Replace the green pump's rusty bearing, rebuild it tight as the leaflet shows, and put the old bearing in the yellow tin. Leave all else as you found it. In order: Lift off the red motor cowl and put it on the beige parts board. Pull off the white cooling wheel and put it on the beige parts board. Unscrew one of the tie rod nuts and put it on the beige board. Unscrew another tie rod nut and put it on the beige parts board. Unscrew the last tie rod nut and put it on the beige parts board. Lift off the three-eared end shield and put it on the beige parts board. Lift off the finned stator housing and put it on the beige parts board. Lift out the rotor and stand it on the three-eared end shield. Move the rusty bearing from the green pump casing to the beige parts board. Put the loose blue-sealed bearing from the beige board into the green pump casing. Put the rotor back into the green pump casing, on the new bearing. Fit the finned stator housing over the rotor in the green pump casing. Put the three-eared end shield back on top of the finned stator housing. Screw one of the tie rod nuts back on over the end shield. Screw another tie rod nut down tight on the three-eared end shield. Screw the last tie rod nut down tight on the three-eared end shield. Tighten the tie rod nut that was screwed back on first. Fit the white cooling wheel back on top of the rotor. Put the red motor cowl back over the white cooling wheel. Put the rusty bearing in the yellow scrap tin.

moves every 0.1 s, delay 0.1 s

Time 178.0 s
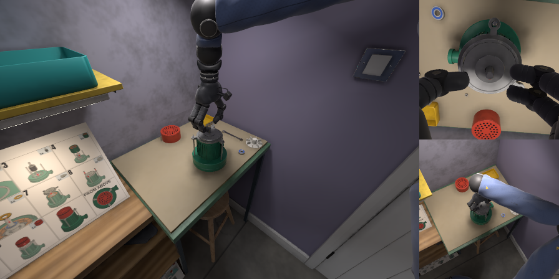C537 R500584387500600501432501426048t500464659i515534661m485534660e598472346 E492536

hold
hold
R500503499
R500507499
R499510499
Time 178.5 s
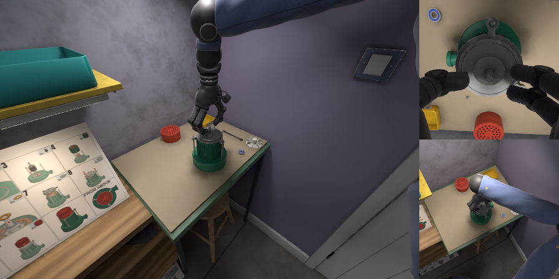C537 R500585387500600500431501427048t500464659i515534661m485534660e598474347 E492536

R499511499
R499509499
R499505499500500500500
R499502499
hold
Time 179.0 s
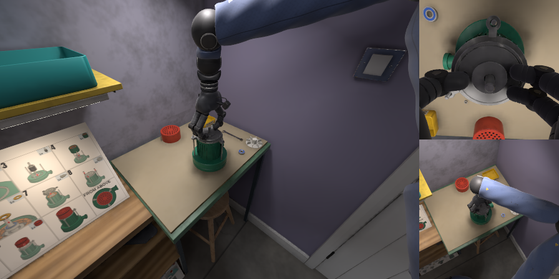C537 R500591387500600500431500427048t500464659i515534661m485534660e598476349 E492536

hold
R499499499500499500500t500504500i500496500m500496500
R499499499500498500500t500512500i500488500m500488500
R499499499500499500500i500488500
R499499499500501500500t500504500i500497500m500497500
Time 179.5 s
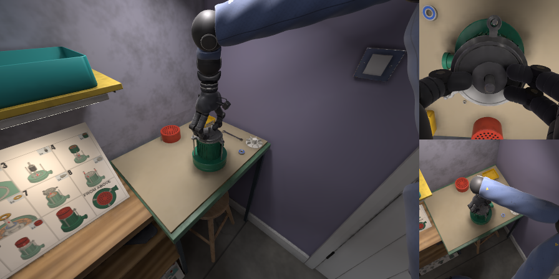C537 R500591387500600500433500426037t500469659i515529661m485529660e598477349 E492536

Rt500503497i500499498m500499498
R500500499500499500500i500499497
R499500498500500500500i500498498m500498498
R499499498t500504498
Ri500497499m500497499
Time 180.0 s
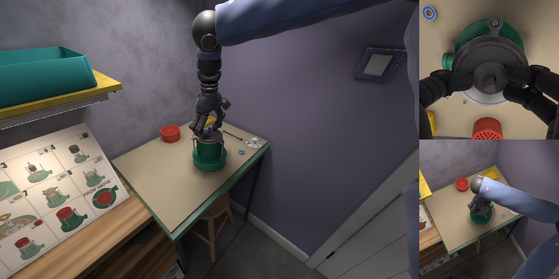C537 R500591387500600500432500427037t500469658i515529660m485529660e598477349 E492536

R499498499500499500500t500506498i500495498m500495498
R499497499500500500500t500507498
R499495499500502500500i500494498m500494498
R499493499
R499491499t500508497i500493498
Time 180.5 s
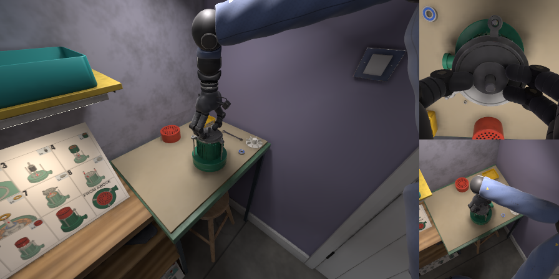C537 R500590387500600500431500427037t500469659i515529660m485529660e598477349 E492536

R499488499t500509496m500493498
R499483499e499491494
R499475499t500510495i500492497m500492497
R498470496
R492477487t500511495i500491496m500491496
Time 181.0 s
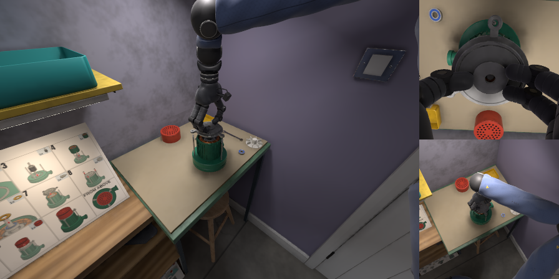C537 R500582387500600500431500427037t500470659i515529660m485529660e598473346 E492536

R486488476
R478501464t500512494i500490496m500490496e490497501
R473508456e487499504
R472512452t500513494i500489496e485502507
R473515452e483505510
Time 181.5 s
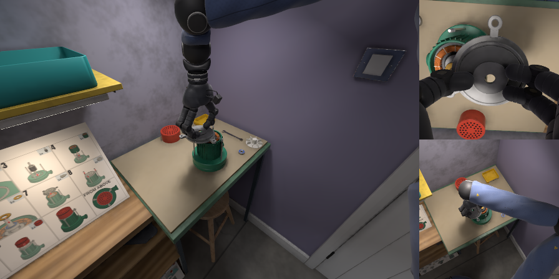C537 R490580371500600500431500427037t500470659i515529660m485529660e594469345 E492536

R475522456e481508513
R477529461e480513516
R482540470e481521521
R488548480e483527524
R495553489e487532525
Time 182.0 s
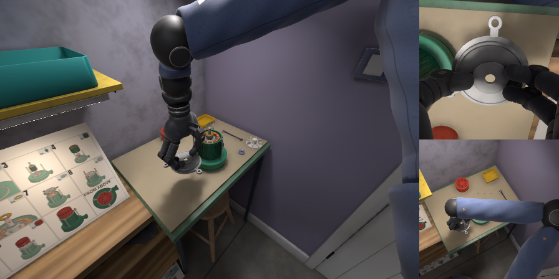C537 R479597351501600500431501427036t500470659i515529660m485529660e582473352 E492536

R499552495e490534523
R500543498e493530519
R499533499e495523514
R499521499
R500512498
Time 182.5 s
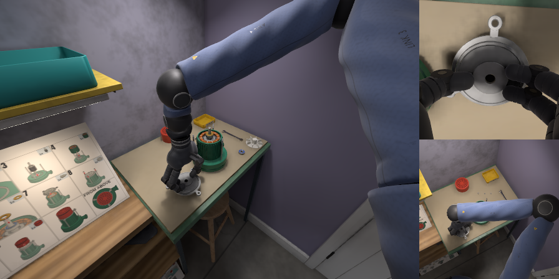C537 R479621349501600499431500427036t500470659i515529660m485529660e575488362 E492536

R500506499
R500505499
R499503499
R499502499
hold
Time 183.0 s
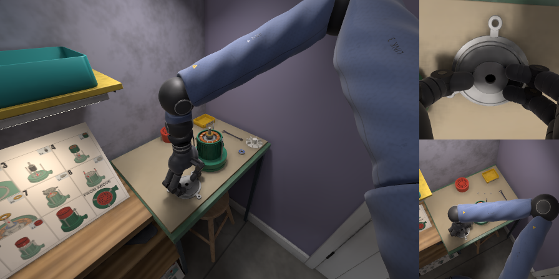C537 R479625349500600500431500427036t500470659i515529661m485529660e574491364 E492536

hold
R499500499t500510496i500492497m500492497
Rt500503499i500497499m500497499
Rt500499500i500501500m500501500
R499499499t500498500i500502500m500502500
Rt500496500i500504500m500504500
Rt500495500i500505500m500505500
Ri500505500m500505500
Ri500504500m500504500
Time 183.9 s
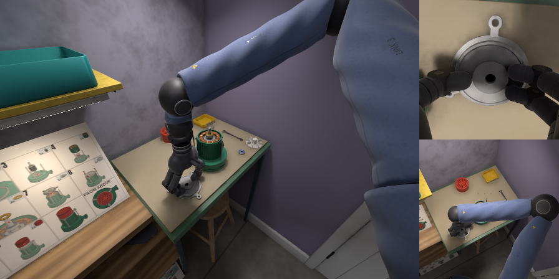C537 R479625350500600500431500427045t500466659i515533661m485533660e574491364 E492536

Rm500503500
R499499499500499500500i500502499
R499499499500498500500
R499498499i500499500
R500495499501501500500m500499500
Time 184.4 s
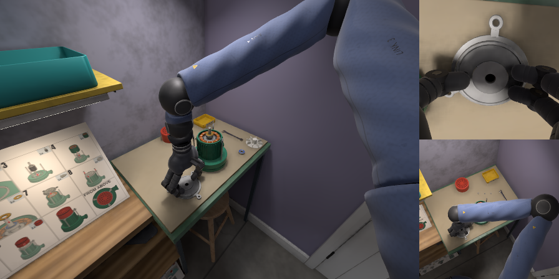C537 R479625350500600499433500426049t500464659i515536660m485536660e574491364 E492536

R500489499501501500500
R499486499500499500500
R499490499m500499500
R499496499
hold
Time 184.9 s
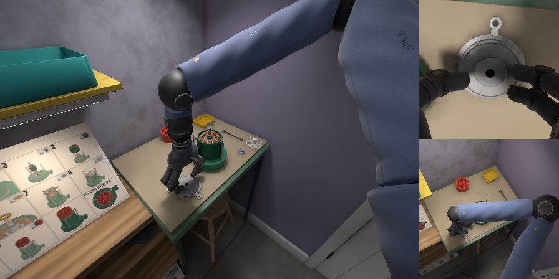C537 R479620350500600500433500426048t500464659i515535660m485535660e576489363 E492536

hold
R499490499500497500500t500498503i500504507m500504507
R499480499500494500500t500494511i500508516m500508516e505486492
R499470499500492500500t500482517i500519516m500519516e507479487
R499463499500490499500t500472514i500525510m500525510
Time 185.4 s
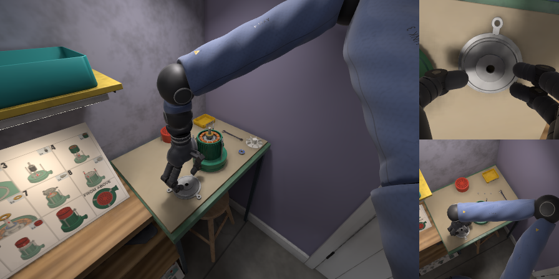C537 R479615349500600500437500422060t500460666i515542672m485542672e577486361 E492536

R500460500500489499500t500469507i500524503m500524503
R500460501500488500500i500519500m500519500
R502462505500488500500i500511500m500511500e513480483
R504464509500487500500e513480482
R508466515500487499500
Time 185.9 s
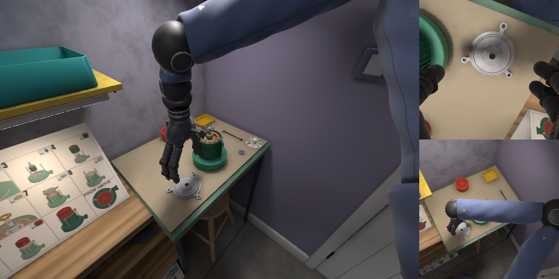C537 R480595351500600500456500410123t500426677i515572678m485572678e582474352 E492536

R511470520500487499500
R514475525500487500500
R516480528500487500500
R517484529500488499500
R517486530501489499500e510495492
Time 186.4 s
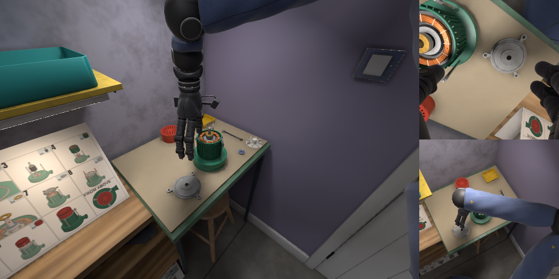C537 R487581364499600499479499402124t500426677i515573678m485573678e591468345 E492536

R517488531501489499500e509495492
R517489531501488500500e508497494
R518493531501488500500
R518498530501487499500
R513509522501487499500
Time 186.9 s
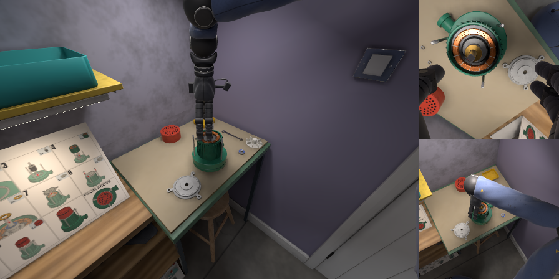C537 R497576381499600499501499400124t500426677i515573678m485573678e596466341 E492536

R507519513501488499500
R503520504501491500500
R500515500501495500500
R499506498501498500500
Re499500501
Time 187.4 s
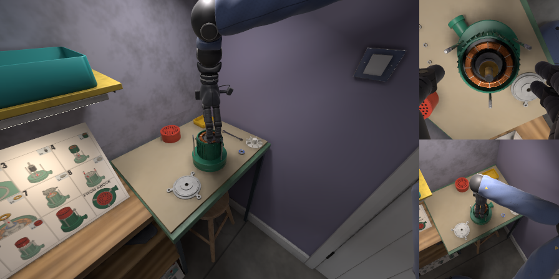C537 R500585387500600500518500402124t500426677i515573678m485573678e597469344 E492536

hold
R499499499
hold
hold
R499504499t500503500i500498500m500499500
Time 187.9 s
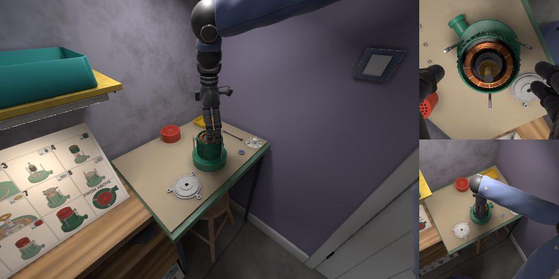C537 R500585387500600500518500402124t500426677i515573678m485573678e596469344 E492536

R499510498t500510501i500493501m500493501
R500516499t500503500i500498500m500498500
R500519499t500509501i500493501m500493501
R500520499t500498499i500500499m500500499
R499518498t500502500i500495500m500496500e499509507
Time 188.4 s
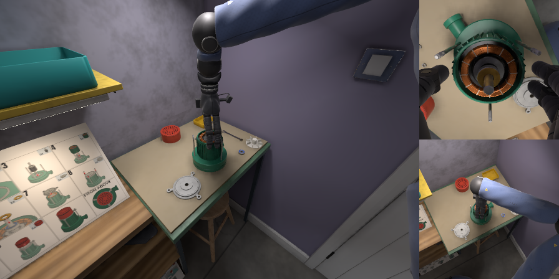C537 R500593387500600500518500402111t500434677i515567679m485568679e597473347 E492536

R499513498t500496499i500502499m500502499
R499507498i500502500
R499503499m500502500
hold
hold
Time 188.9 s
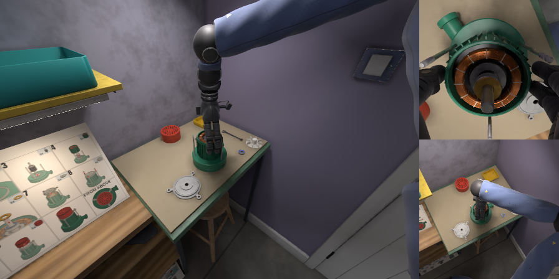C537 R500599387500600500518500402116t500430676i515568678m485569678e596476349 E492536

hold
R499498499500499500500t500510500i500492500m500491500
R499498499500498500500t500514500i500488500m500488500
Ri500488500m500488500
R500499498500501500500t500498500i500501500m500499500
Rt500509501i500492500m500492500
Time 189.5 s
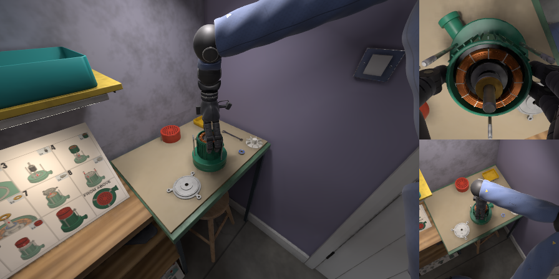C537 R500598387500600500520500402104t500435676i515562678m485562678e596476349 E492536

R499499498500499500500t500522500i500483500m500483500
R499499499500499500500t500533498i500476499m500476499
R499499499500501500500
R499499499500500499500t500535497i500474498m500474498
R499498498500498499500
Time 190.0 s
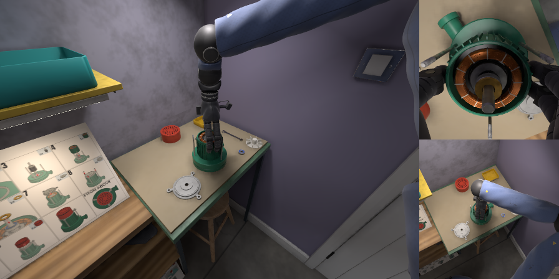C537 R500598387500600500519500402102t500435676i515560678m485560678e596476349 E492536

R499497498500500500500
R499495499500502500500
R499492499
R499488499
R499484499
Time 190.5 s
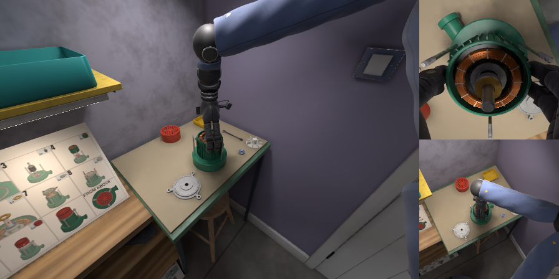C537 R500598386500600500518500402102t500435677i515560678m485560678e596475349 E492536

R499479499
R499474498
R499465498e501487490
R499462499e500485488
R498461499e500485487
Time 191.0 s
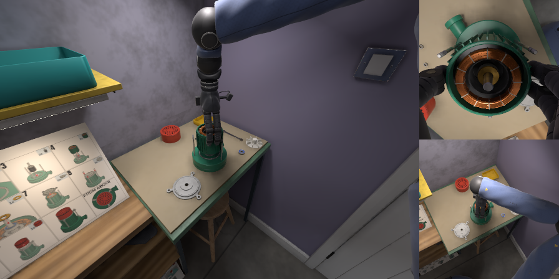C537 R500588386500600500518500402102t500435677i515560678m485560678e597472345 E492536

R498460499e499485487
R499454500e498482485
R499449499e497479482
R497448500e494479482
R486462507e482486493
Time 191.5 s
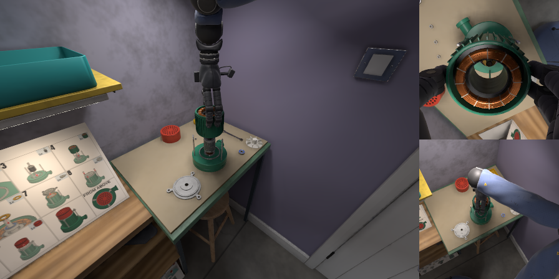C537 R500567386500600500518500402102t500435677i515560678m485560678e597462337 E492536

R474482516e469495507
R460500527e456503518
R453510532e449509523
R452517531e449514524
R455523528e453519524
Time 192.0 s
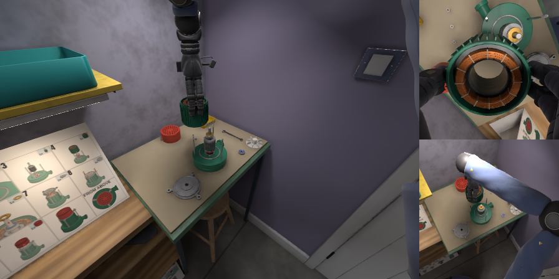C537 R483565399501600499518499402102t500435677i515560678m485560678e578460341 E492536

R465533522e464524525
R475544515e476529525
R487552508e489532525
R496554501e497532523
R500544498e501527518
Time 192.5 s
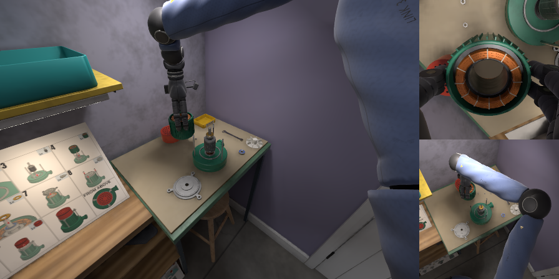C537 R469591408501600499518499402102t500435677i515560678m485560678e561474354 E492536

R500532497e501521513
R500518497e500514509
R499510498e500510506
R499503499e499507504
R500500499e499505503
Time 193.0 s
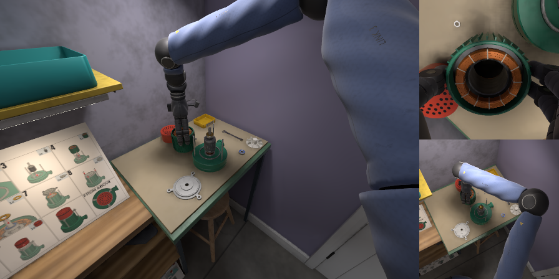C537 R469607408501600500518499402102t500435677i515560678m485560678e561484361 E492536

R500499499e499503502
R500498498e499503502
R499498498e498504502
R499498498e498503502
Re497503502
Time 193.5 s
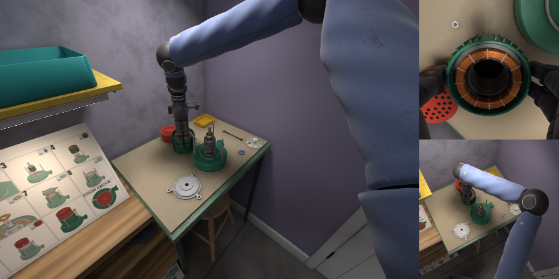C537 R469609408500600500518500402102t500435677i515560678m485560678e561485362 E492536

Re497503502
Re498503501
Re498502501
hold
hold
R499493499
